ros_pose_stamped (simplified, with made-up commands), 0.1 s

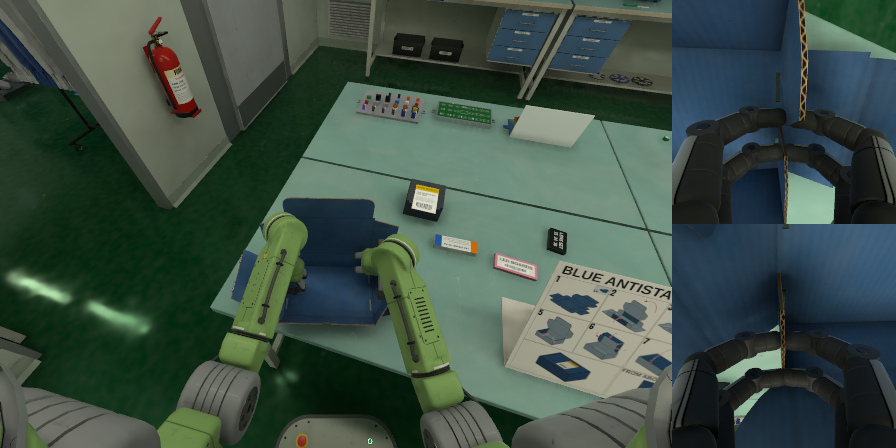R 532 -100 891, 47 7 -88, -3 100 6, 0, tips 19 -8 131, 18 6 132, -18 5 129, -18 -5 129. L 470 140 869, 0 13 -99, 1 99 13, 0, tips 18 9 130, 18 -6 130, -18 -7 130, -18 7 130. Base. Head 0 52. Camera 108 0 1610, 62 0 -79, 0 -100 0
right_pose: {position: {x: 0.5316, y: -0.1003, z: 0.8910}, orientation: {x: -0.009, y: 0.970, z: 0.033, w: 0.241}}
right_gripper: {position: 0.0000}
right_thumb: {thumb_x: 0.0191, thumb_y: -0.0076, thumb_z: 0.1309}
right_index: {index_x: 0.0184, index_y: 0.0058, index_z: 0.1316}
right_middle: {middle_x: -0.0184, middle_y: 0.0047, middle_z: 0.1291}
right_ring: {ring_x: -0.0184, ring_y: -0.0054, ring_z: 0.1289}
left_pose: {position: {x: 0.4701, y: 0.1403, z: 0.8693}, orientation: {x: -0.007, y: -0.998, z: -0.066, w: 0.000}}
left_gripper: {position: 0.0000}
left_thumb: {thumb_x: 0.0183, thumb_y: 0.0088, thumb_z: 0.1296}
left_index: {index_x: 0.0184, index_y: -0.0056, index_z: 0.1299}
left_middle: {middle_x: -0.0184, middle_y: -0.0072, middle_z: 0.1301}
left_ring: {ring_x: -0.0184, ring_y: 0.0073, ring_z: 0.1302}
base: {forward: 0.0000, left: 0.0000, turn_left: 0.000}
head: {pan: 0.001, tilt: 0.902}

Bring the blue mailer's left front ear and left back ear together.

right_pose: {position: {x: 0.5320, y: -0.1005, z: 0.8912}, orientation: {x: -0.008, y: 0.970, z: 0.034, w: 0.240}}
right_thumb: {thumb_x: 0.0186, thumb_y: 0.0009, thumb_z: 0.1244}
right_index: {index_x: 0.0184, index_y: -0.0092, index_z: 0.1196}
right_middle: {middle_x: -0.0184, middle_y: -0.0058, middle_z: 0.1201}
right_ring: {ring_x: -0.0184, ring_y: 0.0046, ring_z: 0.1204}
left_pose: {position: {x: 0.4700, y: 0.1414, z: 0.8690}, orientation: {x: -0.006, y: -0.997, z: -0.071, w: 0.001}}
left_thumb: {thumb_x: 0.0184, thumb_y: -0.0091, thumb_z: 0.1154}
left_index: {index_x: 0.0184, index_y: 0.0223, index_z: 0.1035}
left_middle: {middle_x: -0.0184, middle_y: 0.0225, middle_z: 0.1036}
left_ring: {ring_x: -0.0184, ring_y: -0.0221, ring_z: 0.1038}
base: {forward: 0.0002, left: -0.0001, turn_left: 0.000}
head: {pan: 0.003, tilt: 0.902}
